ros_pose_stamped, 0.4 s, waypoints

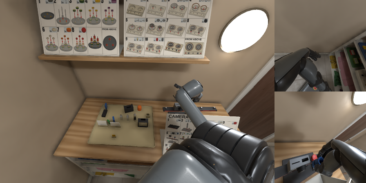R 248 -623 1138, -2 -3 -100, -3 -100 3, 22, tips 17 26 123, 25 64 124, 6 65 125, -14 43 57. L 245 303 726, 26 -76 -60, -49 -64 59, 96, tips 17 13 122, 29 -106 123, 6 -107 125, -18 -107 121. Base. Head -40 42. Camera 113 -54 1656, 57 -48 -67, -64 -77 0
right_pose: {position: {x: 0.2478, y: -0.6228, z: 1.1379}, orientation: {x: 1.000, y: -0.015, z: -0.007, w: 0.016}}
right_gripper: {position: 0.0220}
right_thumb: {thumb_x: 0.0173, thumb_y: 0.0257, thumb_z: 0.1233}
right_index: {index_x: 0.0250, index_y: 0.0636, index_z: 0.1239}
right_middle: {middle_x: 0.0056, middle_y: 0.0649, middle_z: 0.1249}
right_ring: {ring_x: -0.0136, ring_y: 0.0432, ring_z: 0.0566}
left_pose: {position: {x: 0.2448, y: 0.3033, z: 0.7256}, orientation: {x: 0.875, y: -0.182, z: 0.229, w: 0.386}}
left_gripper: {position: 0.0960}
left_thumb: {thumb_x: 0.0169, thumb_y: 0.0127, thumb_z: 0.1219}
left_index: {index_x: 0.0291, index_y: -0.1060, index_z: 0.1235}
left_middle: {middle_x: 0.0056, middle_y: -0.1069, middle_z: 0.1246}
left_ring: {ring_x: -0.0180, ring_y: -0.1070, ring_z: 0.1210}
base: {forward: 0.0000, left: 0.0000, turn_left: 0.000}
head: {pan: -0.697, tilt: 0.732}

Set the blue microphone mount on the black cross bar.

right_pose: {position: {x: 0.2042, y: -0.7051, z: 1.1154}, orientation: {x: 0.998, y: -0.064, z: -0.010, w: 0.021}}
right_gripper: {position: 0.0075}
right_thumb: {thumb_x: 0.0173, thumb_y: 0.0351, thumb_z: 0.1212}
right_index: {index_x: 0.0250, index_y: 0.0604, index_z: 0.1230}
right_middle: {middle_x: 0.0056, middle_y: 0.0587, middle_z: 0.1226}
right_ring: {ring_x: -0.0135, ring_y: 0.0432, ring_z: 0.0566}
left_pose: {position: {x: 0.2452, y: 0.3033, z: 0.7255}, orientation: {x: 0.875, y: -0.182, z: 0.229, w: 0.385}}
